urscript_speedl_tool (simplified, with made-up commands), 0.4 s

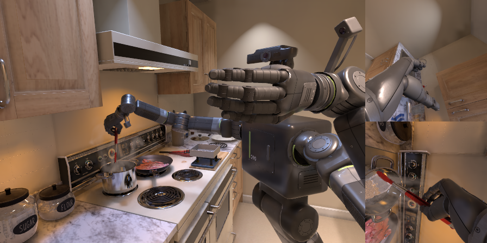R -365 239 1173, -4 70 71, -98 12 -17, 5, tips 16 33 123, 21 55 125, 4 53 123, -12 51 120, -27 49 108. L 62 -10 346, -94 -17 28, 30 -11 95, 96, tips 15 12 123, 21 -106 124, 4 -106 125, -13 -107 122, -28 -104 102. Base. Camera 567, -1 16 99, 100 4 0

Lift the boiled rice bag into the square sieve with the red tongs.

right: speedl(in_tool([0.000, 0.000, 0.000, 0.00, 0.00, 0.00]), a=5)
right: rq_move(255)
right: set_thumb([0.000, 0.000, 0.000])
right: set_index([0.000, 0.000, 0.000])
right: set_middle([0.000, 0.000, 0.000])
right: set_ring([0.000, 0.000, 0.000])
right: set_little([0.000, 0.000, 0.000])
left: speedl(in_tool([0.000, 0.000, 0.000, 0.00, 0.00, 0.00]), a=5)
left: rq_move(0)
left: set_thumb([0.000, 0.000, 0.000])
left: set_index([0.000, 0.000, 0.000])
left: set_middle([0.000, 0.000, 0.000])
left: set_ring([0.000, 0.000, 0.000])
left: set_little([0.000, 0.000, 0.000])
set_base([0.000, 0.000, 0.000])
